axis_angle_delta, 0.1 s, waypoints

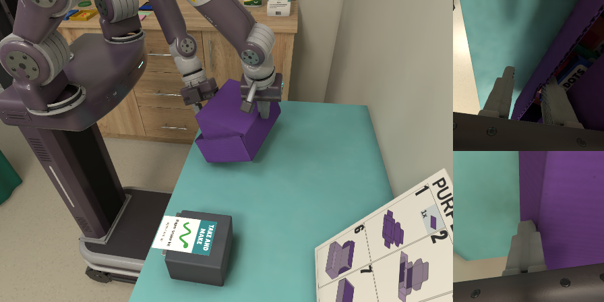R 532 -42 142, 9 34 -94, -100 7 -7, 0. L 376 -8 69, 35 -27 -90, 93 -1 36, 36. Base. Camera 572 -717 599, -16 73 -66, 98 18 -4

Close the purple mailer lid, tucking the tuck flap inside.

right position: 0.1 0.5 -0.6; rotation: -0.67 0.59 0.45 1.1
left position: -0.3 0.3 -0.2; rotation: -0.07 1.00 0.00 2.1; gripper: 3.9
base: 0.0 0.1 0.0
